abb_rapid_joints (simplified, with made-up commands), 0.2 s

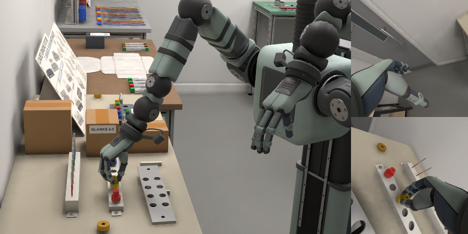R joints 133 -9 8 108 8 10 15, 550 -133 48, -1 1 -100, 100 -6 -1, 8, tips 13 28 105, 21 48 106, 5 49 105, -8 34 51. L joints 166 55 44 99 80 -13 -43, 470 382 330, 0 0 -100, -97 -23 1, 81, tips 13 10 103, 18 -89 104, 3 -89 105, -11 -90 102. Torso joints 727. Base. Camera 1155 1148 718, -49 -80 -33, -86 51 4
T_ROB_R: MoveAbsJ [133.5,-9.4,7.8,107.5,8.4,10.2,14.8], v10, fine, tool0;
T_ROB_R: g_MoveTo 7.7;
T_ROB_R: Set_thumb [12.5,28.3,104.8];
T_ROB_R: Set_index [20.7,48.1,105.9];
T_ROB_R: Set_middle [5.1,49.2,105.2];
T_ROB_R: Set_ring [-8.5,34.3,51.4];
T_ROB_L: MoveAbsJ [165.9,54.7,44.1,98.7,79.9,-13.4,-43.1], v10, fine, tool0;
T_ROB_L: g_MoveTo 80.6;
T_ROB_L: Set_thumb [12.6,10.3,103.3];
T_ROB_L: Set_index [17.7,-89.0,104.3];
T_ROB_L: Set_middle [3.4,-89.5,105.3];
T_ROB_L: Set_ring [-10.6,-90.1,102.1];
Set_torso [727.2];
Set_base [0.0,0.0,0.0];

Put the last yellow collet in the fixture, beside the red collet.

T_ROB_R: MoveAbsJ [134.5,-9.3,7.9,107.9,8.4,9.5,14.8], v30, fine, tool0;
T_ROB_R: g_MoveTo 0.0;
T_ROB_R: Set_thumb [13.6,35.3,103.0];
T_ROB_R: Set_index [19.7,43.5,104.4];
T_ROB_R: Set_middle [5.0,46.5,104.1];
T_ROB_R: Set_ring [-8.5,34.8,50.7];
T_ROB_L: MoveAbsJ [165.9,54.8,44.1,98.7,79.9,-13.4,-43.1], v10, fine, tool0;
Set_base [-0.2,-0.1,0.0];
